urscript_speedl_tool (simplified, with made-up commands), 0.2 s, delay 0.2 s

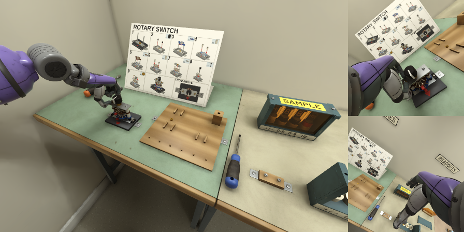R 189 -31 170, 0 100 0, 42 0 91, 96, tips 15 -12 123, 21 106 124, 4 106 125, -13 107 122. L -225 329 437, 3 100 5, -49 5 -87, 6, tips 17 -32 106, 18 -62 108, 6 -44 74, -10 -40 65. Base. Head 25 42. Camera 394, 0 67 74, 100 0 0

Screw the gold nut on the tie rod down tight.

right: speedl(in_tool([0.000, 0.000, 0.000, 0.00, 0.00, 0.00]), a=5)
right: rq_move(0)
right: set_thumb([0.000, 0.000, 0.000])
right: set_index([0.000, 0.000, 0.000])
right: set_middle([0.000, 0.000, 0.000])
right: set_ring([0.000, 0.000, 0.000])
left: speedl(in_tool([-0.001, -0.002, 0.003, 0.02, -0.01, 0.00]), a=5)
left: rq_move(235)
left: set_thumb([0.002, 0.007, 0.000])
left: set_index([0.000, 0.000, 0.000])
left: set_middle([0.000, 0.000, 0.000])
left: set_ring([0.000, 0.000, 0.000])
set_base([0.000, 0.000, 0.00])
set_head([0.00, 0.00])
